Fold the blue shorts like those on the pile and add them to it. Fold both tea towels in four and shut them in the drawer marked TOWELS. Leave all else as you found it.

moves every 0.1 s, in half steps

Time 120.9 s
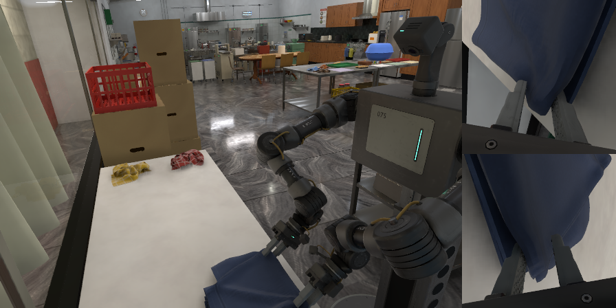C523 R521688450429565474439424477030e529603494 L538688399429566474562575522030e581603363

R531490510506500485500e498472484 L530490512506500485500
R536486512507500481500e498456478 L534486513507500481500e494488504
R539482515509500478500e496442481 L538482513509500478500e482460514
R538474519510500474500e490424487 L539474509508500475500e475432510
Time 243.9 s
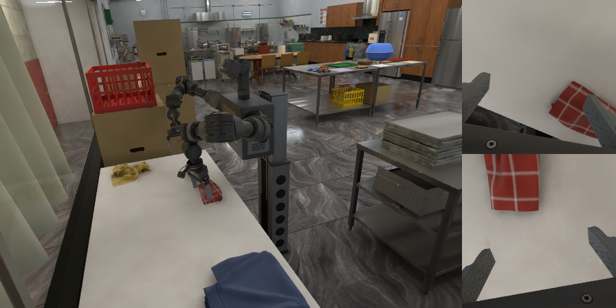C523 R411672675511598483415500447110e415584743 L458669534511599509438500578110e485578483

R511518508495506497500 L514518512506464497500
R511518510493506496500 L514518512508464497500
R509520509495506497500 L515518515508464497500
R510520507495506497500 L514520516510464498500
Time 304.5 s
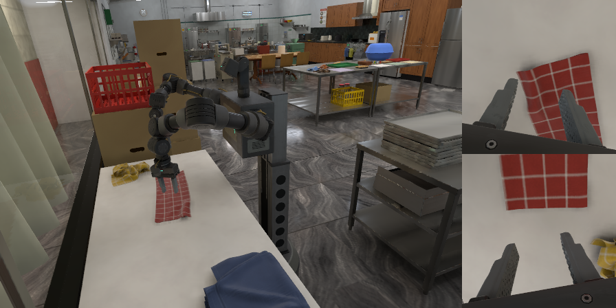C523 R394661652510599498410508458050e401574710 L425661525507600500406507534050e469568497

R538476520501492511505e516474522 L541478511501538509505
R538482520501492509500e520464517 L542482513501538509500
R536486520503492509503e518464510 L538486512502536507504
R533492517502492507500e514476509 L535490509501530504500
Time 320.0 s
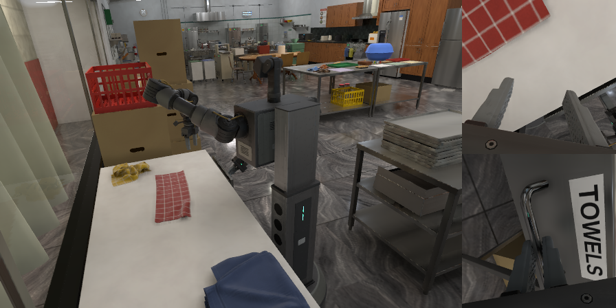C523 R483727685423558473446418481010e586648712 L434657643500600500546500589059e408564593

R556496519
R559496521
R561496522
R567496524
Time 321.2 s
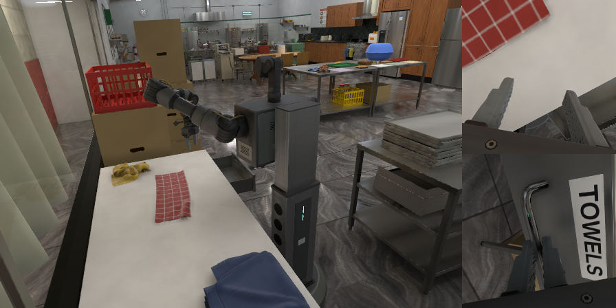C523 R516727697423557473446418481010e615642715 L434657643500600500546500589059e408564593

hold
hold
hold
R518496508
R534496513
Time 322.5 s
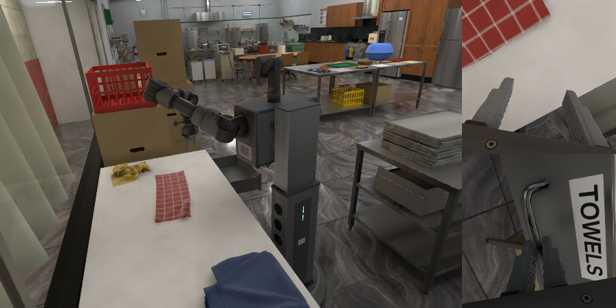C523 R526727700423558473446418481010e623639714 L434657643500600500546500589059e408564593

hold
hold
R518496508
R534496513
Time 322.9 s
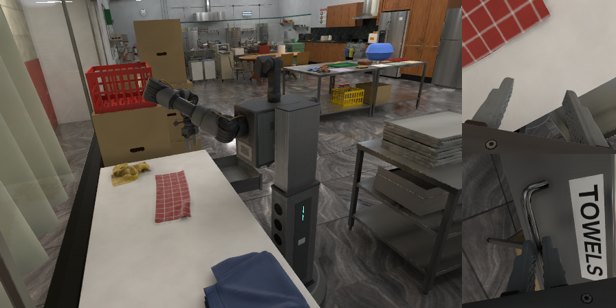C523 R527727701423558473446418481010e624639714 L434657643500600500546500589059e408564593

R534496513
R518496508
hold
hold
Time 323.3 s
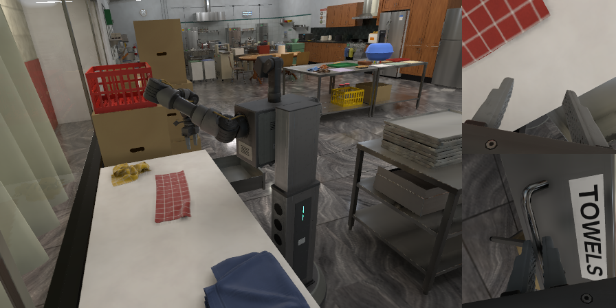C523 R532727702423557473446418481010e627638714 L434657643500600500546500589059e408564593

R518496508e512490500
R534496513e522484499
R534496513
hold
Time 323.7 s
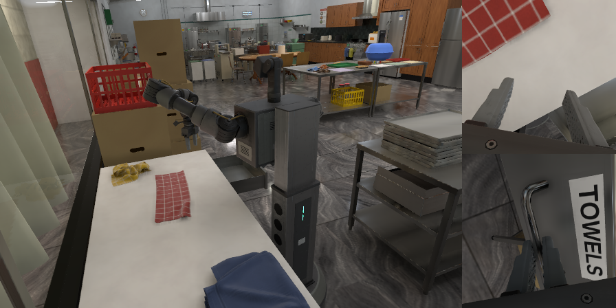C523 R536727704423557473446418481010e629637713 L434657643500600500546500589059e408564593

hold
hold
R518496508
R534496513
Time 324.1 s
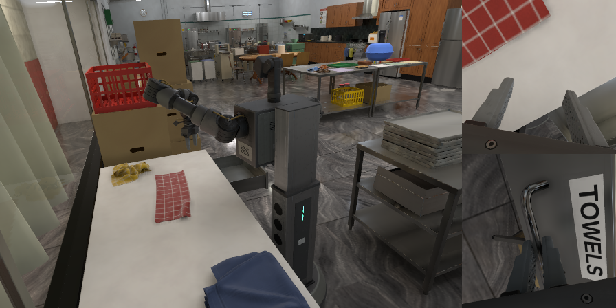C523 R537727704423558473446418481010e630636713 L434657643500600500546500589059e408564593

R534496513
hold
hold
R501496503
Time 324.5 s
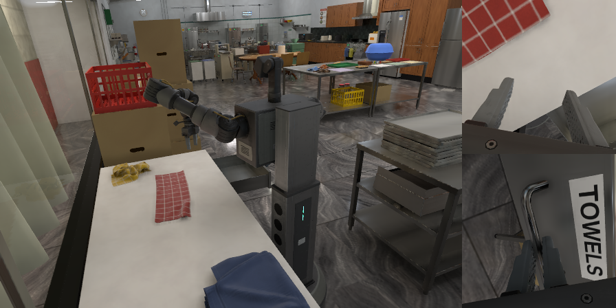C523 R541727705423558473446418481010e632636713 L435657643499600500546500589059e408564593

hold
R510496506
R528496512
R536496514
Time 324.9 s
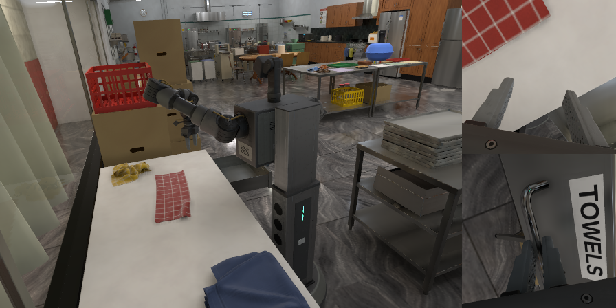C523 R543727706423558473446418481010e634635712 L434657643500600500546500589059e408564593

hold
hold
R501496503
hold
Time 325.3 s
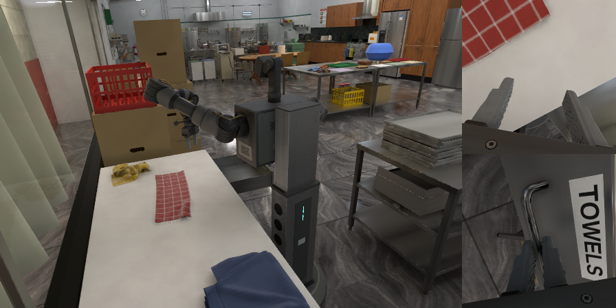C523 R546727707423558473446418481010e635635712 L434657643500600500546500589059e408564593

R504496505
R520496510
R536496514
R531496514
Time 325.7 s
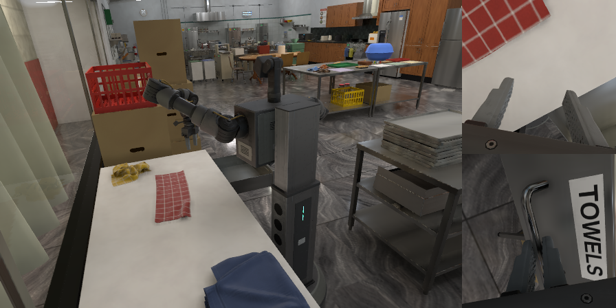C523 R548727708423557473446418481010e637634711 L434657643500600500546500589059e408564593

hold
R502496504
R501496503
hold
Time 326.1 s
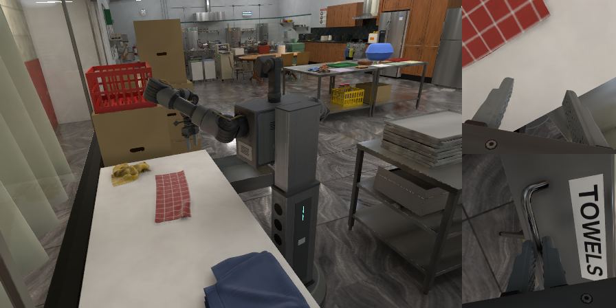C523 R550727709423558473446418481010e638634711 L434657643500600500546500589059e408564593

R501496503500502500520
hold
hold
hold
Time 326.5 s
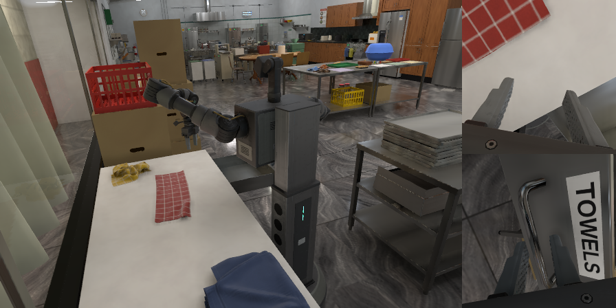C523 R550726709423557473446418481030e638633711 L434657643500600500546500589059e408564593

hold
hold
R514492504 L500502507
R538478514 L501504517498500499500
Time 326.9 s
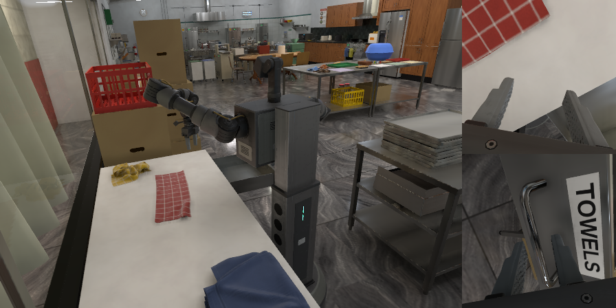C523 R552726710423558473446418481030e639633711 L434657644500600500546500589059e408564593

R553464520498502499500 L504506528499502497500
R547456514497506498500 L506508534499502497500
R531448507493514496500 L505508538499502497497
R520438502490524494500 L504510540498500496500
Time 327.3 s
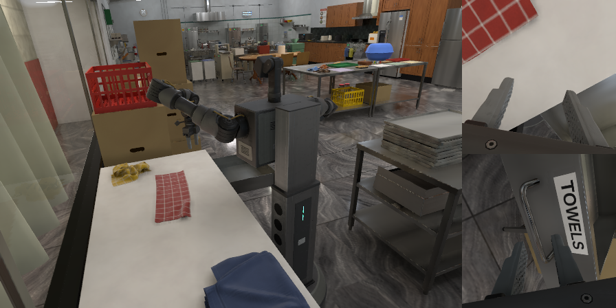C523 R560717712422558477443419487030e648626708 L435659650502600499547500588059e409565599

R514432499485530491503 L503510541498500496500
R513426498483532490500 L504512544498502496500
R510428499485532491500 L505512543499502497500
R509432501486532489500 L505510543499502497500
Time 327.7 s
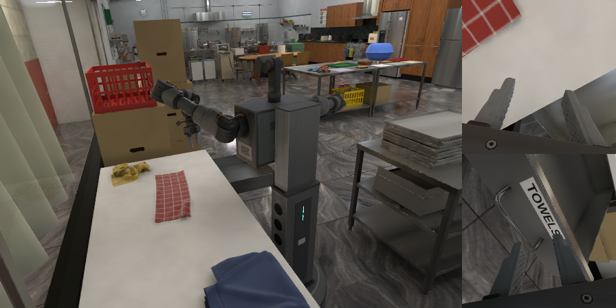C523 R563703712422562488437423509033e659618702 L436661659504600497548500588056e412568606

R504438500485532491500 L504510540499500497500
R501448503485532491500 L504508537499500497497
R497456501485532491503 L503510534499500497500
R491462499486532489500 L503508534499502497500
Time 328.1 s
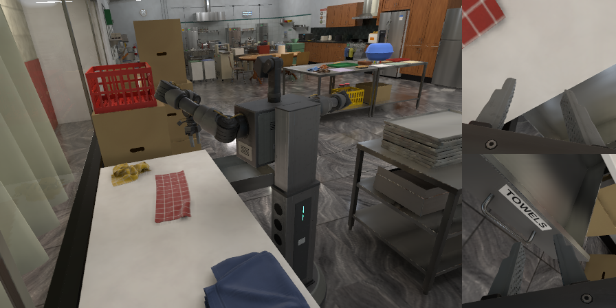C523 R563693712425566498437429530036e665613697 L437663666506600496548500588053e415570613

R483462497485532491500 L504508533499502497500
R478466494485534491500 L504508533499500497500
R470466492483534490500 L504510533499500497500
R464470486484532488500 L502508532499500497500
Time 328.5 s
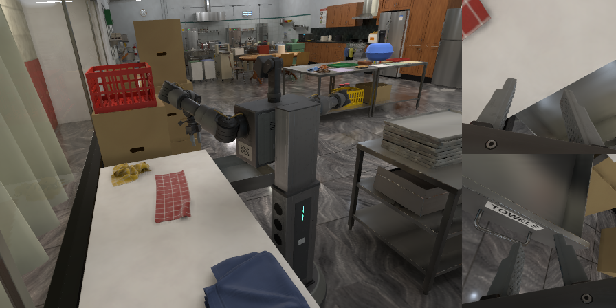C523 R558686711430571507441438552036e665611698 L438665672508600496548500588053e418572618

R458470484484532488500 L503508530499502497500
R455472482486532489503 L503508530
R452472483485532491500 L503506530499502497497
R448474481485532491500 L502506529e522502525
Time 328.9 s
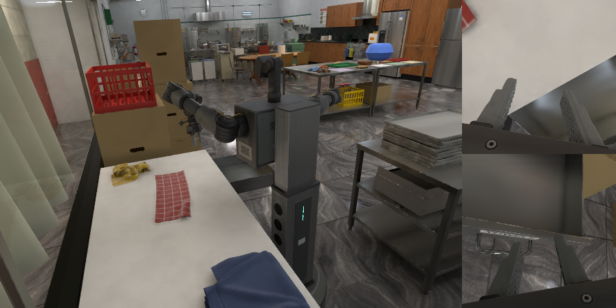C523 R550681708438577514450448569039e654609707 L438666678510599495549500587051e422574623

R447478480485532491504e394460565 L503506527499500497500
R443478478484534488500e372450563 L504506525498500499500
R443480478484534488500e359444558 L502506524
R438478475483534490500e347434546 L500504523499500497500
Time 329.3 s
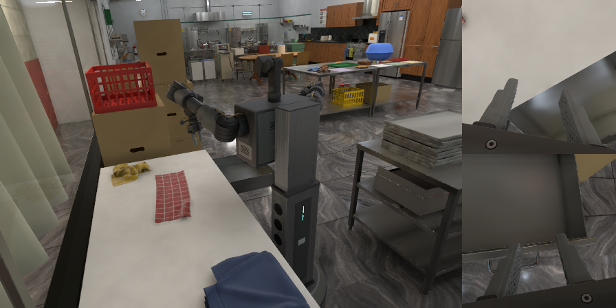C523 R539677704447583518464459584040e631600718 L439667683511599494549500587050e426574628

R441490474486534489500 L503510518
R440486476486534489500 L502504520499502497500
R440488476484534488503 L503504518
R440488476483534490500 L501504517498500499500
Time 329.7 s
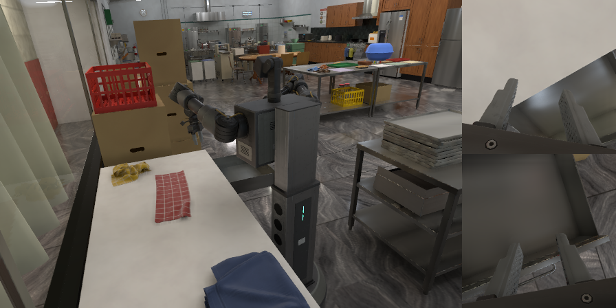C523 R527674699457588520481470593043e602588722 L439668687512599493550500586050e429577632

R436490474485534491500 L502504515498500499497
R432490474485534491500 L502504515
R426492472483534490500 L501504514
R422492470483532490500e394470463 L501502514501500498500
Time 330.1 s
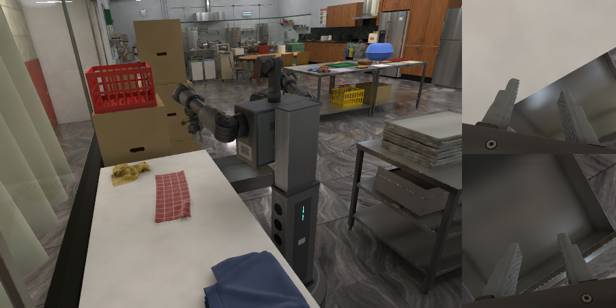C523 R513673694468593519502481598043e578580718 L439669690513599492550500586047e432578635

R418492470485532491500e396478459 L503502514
R413492470486532489500 L502502513
R410492467486532489500 L503504511
R406494467485532491500 L502504513498500499500
